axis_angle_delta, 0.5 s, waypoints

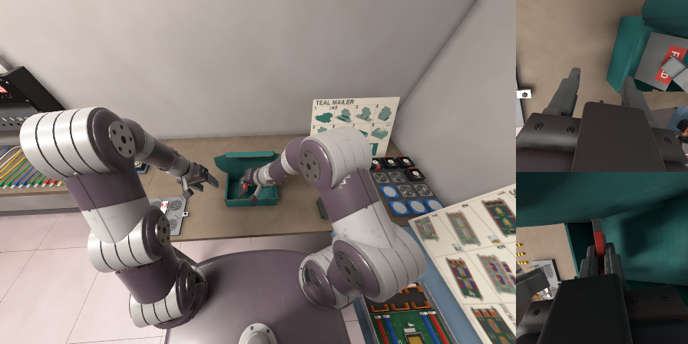R 439 10 936, 43 46 -78, -6 -84 -53, 13. L 415 161 961, 14 -34 -93, -2 -94 34, 60. Base. Head -5 52. Camera 17 -6 1542, 61 -5 -79, -9 -100 0

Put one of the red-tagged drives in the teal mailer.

right position: 0.2 1.7 -2.9; rotation: 0.93 -0.34 0.10 0.3; gripper: 0.0
left position: 0.0 0.0 0.0
base: 0.0 0.0 0.0
